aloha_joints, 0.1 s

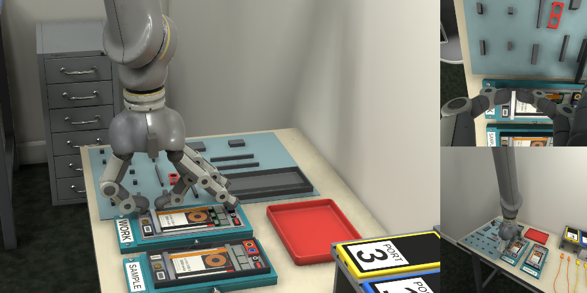R joints 34 56 -4 112 19 13 -50, 435 -287 26, 3 -1 -100, 98 -19 3, 7, tips 0 -16 158, 30 124 158, 0 14 161, -30 123 159. Torso joints 913. Base. Camera 130 -1182 590, 38 81 -44, 91 -42 1
[0.595, 0.986, -0.072, 1.948, 0.331, 0.226, -0.879, 0.05, 0.000, -0.016, 0.158, 0.030, 0.124, 0.158, 0.000, 0.014, 0.161, -0.030, 0.123, 0.159, 0.913, 0.000, 0.000, 0.000]

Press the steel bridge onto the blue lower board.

[0.592, 0.971, -0.076, 1.956, 0.328, 0.235, -0.879, 0.05, 0.000, -0.017, 0.158, 0.030, 0.124, 0.157, 0.000, 0.014, 0.161, -0.030, 0.124, 0.157, 0.913, 0.000, 0.000, 0.000]
